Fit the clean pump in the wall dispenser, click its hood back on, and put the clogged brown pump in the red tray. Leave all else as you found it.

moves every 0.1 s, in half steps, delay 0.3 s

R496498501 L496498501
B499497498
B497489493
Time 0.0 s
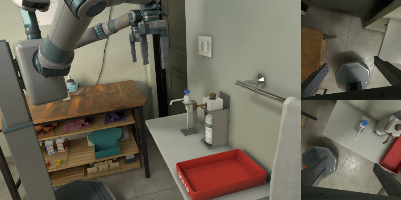C520 R501544468500600500556500417128e461479392 L479558573500600500557500417128e413507625

B493479485
B489468478
B486458471
B483450465
B480444461
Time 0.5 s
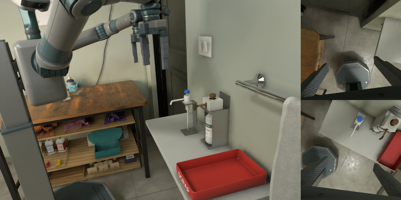C520 R502544451500600500552500415128e459479380 L485558558500600500552500415128e420507614

B479441458
R496496500 B478438456
B478438456
B478439457
B480443459
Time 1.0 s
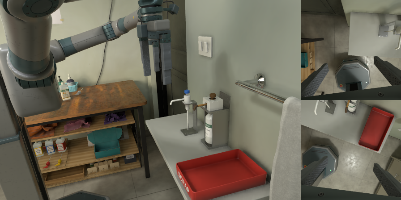C520 R500544396500600500539500408128e447480335 L499558504500600500539500408128e443507572

B482448463
B485456468
B488464474
B491474481
B495484489
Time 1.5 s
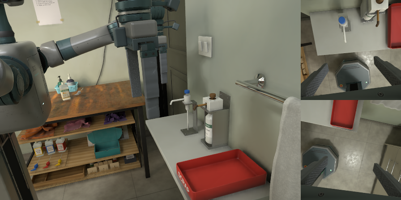C520 R491544351500600501527501404128e429479293 L505558458500600501527501404128e459507529

hold
hold
hold
hold
hold
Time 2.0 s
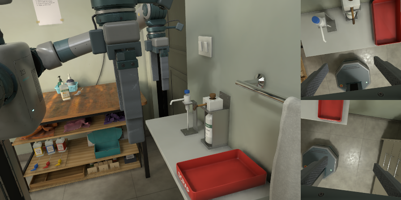C520 R488544339500600500523500403128e424479283 L505558445500600500523500403128e462507517

hold
hold
hold
hold
hold
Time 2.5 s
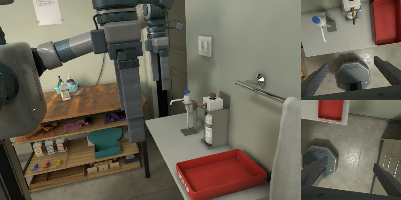C520 R488544338500600500523500403128e423479282 L505558445500600500523500403128e462507517

L497498500
hold
L497498502 E504500
E522499
E553498
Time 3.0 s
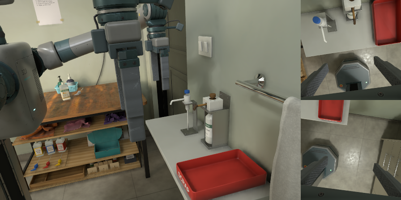C520 R488544338500600500523500403128e424479282 L505558445500600500523500403128e462507517

E588497
E616497
E632496
E632496
E616497
